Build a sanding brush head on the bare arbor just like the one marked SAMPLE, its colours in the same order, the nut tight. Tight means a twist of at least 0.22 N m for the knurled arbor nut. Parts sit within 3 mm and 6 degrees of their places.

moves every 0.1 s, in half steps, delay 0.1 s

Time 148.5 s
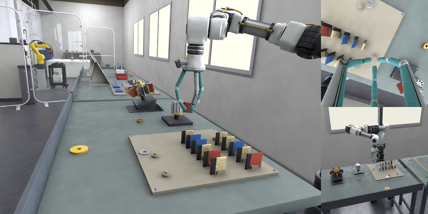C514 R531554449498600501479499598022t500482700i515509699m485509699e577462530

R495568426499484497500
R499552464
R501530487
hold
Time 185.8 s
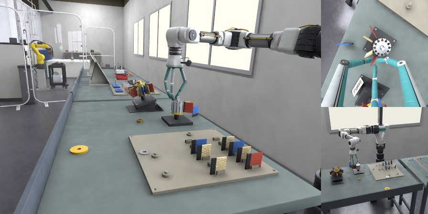C514 R519554516500600499405500469018t500483699i512508699m487508699e601482557

R556452393500552500500
R569478368500564500500i501500500
R577498352500572500500
R580508347500576500500
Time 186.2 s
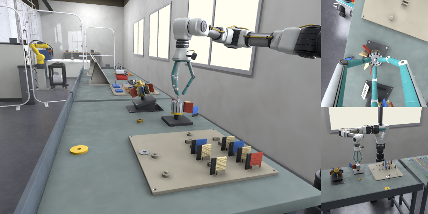C514 R526548500500600500400500495022t500483699i515509699m485509699e600480557

R582512344500578500500
R582514344498580499500
R582514344498580499500
R584514345498580499500
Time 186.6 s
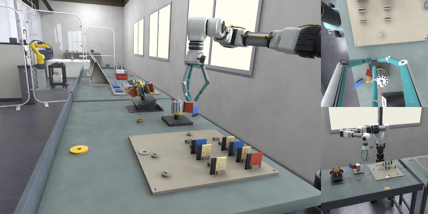C514 R538550477499600500406499535022t500483699i515509699m485509699e593480552

R584514345498578499500
R584514345498578499500
R582514344498578499500
R578514350500576500500
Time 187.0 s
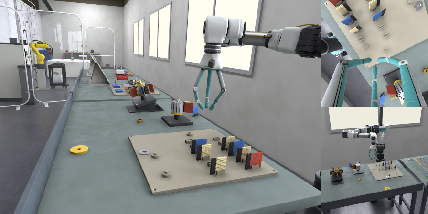C514 R550552453500600500428500570022t500483699i515509699m485509699e582479541

R561510385500560500500
R542508425500540500500
R525506461497522501500
R517506477497512501500
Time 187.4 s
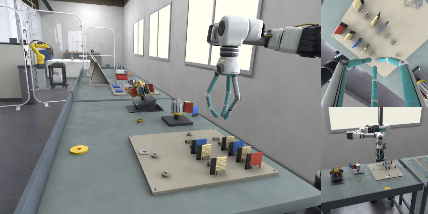C514 R559554436500600501452499588022t500483699i515509699m485509699e571479526

R511506483497510501500
R511506483500508500500
R512506481500508500500
R512506481500508500500
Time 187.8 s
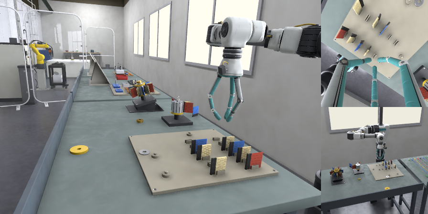C514 R560555433500600500457500590022t500483699i515509699m485509699e570480524

R512506481500508500500
R511506483500508500500
R511506483500508500500
R515506476
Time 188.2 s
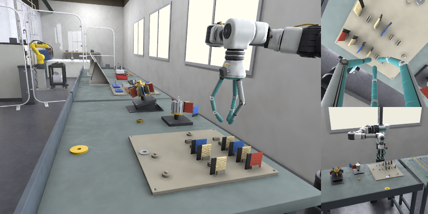C514 R562557431500600500461500592022t500483699i515509699m485509699e568480522

R532510456498498496500e495390452
R541514450499496494500e512280410
R529512466500502496500e542208385
R498506499502516501500e576202375
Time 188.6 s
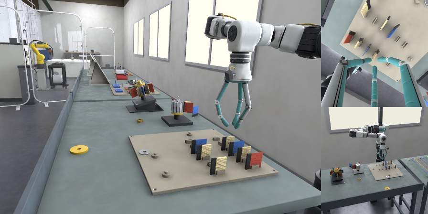C514 R566559424502600499460501592022t500483699i515509699m485509699e567472516

R479518518501522506500e576276392
R476530520500520507500e564346394
R485532512500512504500e537418422
hold
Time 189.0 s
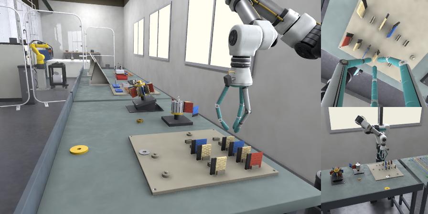C514 R565563425501600500468500595022t500483699i515509699m485509699e576434497

hold
hold
hold
hold
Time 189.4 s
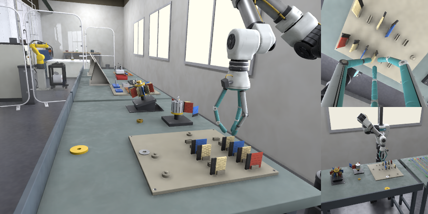C514 R564564426500600500469500595022t500483699i515509699m485509699e578428491

R505516496t500502500i498499500m502499500e509480456
R508530495500502500500t500504500i496498500m504497500e520464416
R505534496e518468415
R503524495t500504500i496498500m504498500
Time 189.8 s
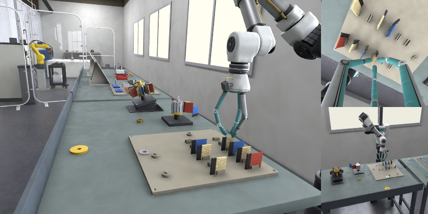C514 R565567425500600500469500595016t500486699i513507699m488507699e579426486

R501512498t500504500i496498500m504498500
Rt500504500m504498500
Rt500504500i497498500m504498500
R503500499t500499500i496498500m504497500
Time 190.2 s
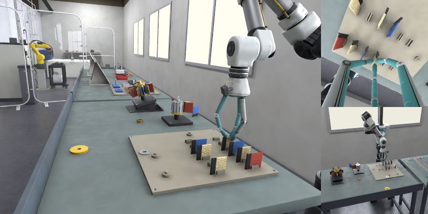C514 R565570425500600500470500595008t500490699i509506699m492506699e581423478

Ri501500500m504497500
Rm504496500
Rt500504499i496497498m504497498
Rt500511496i487492495m510493494
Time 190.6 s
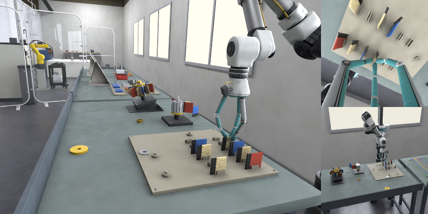C514 R565570425500600500470500595006t500488699i509505699m496503700e581423478

R504490498t500516494i480488491m517489490
R504478498t500516494i480488491m519488490
R504452498i481489491
R503424499t500516494
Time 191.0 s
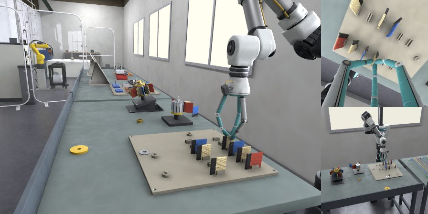C514 R565568425500600500470500595000t500490699i505503698m497503698e581423479

R501386503500498500500
R495362511500492500500
R479366541500470500500
R458388578501442498500e519538668
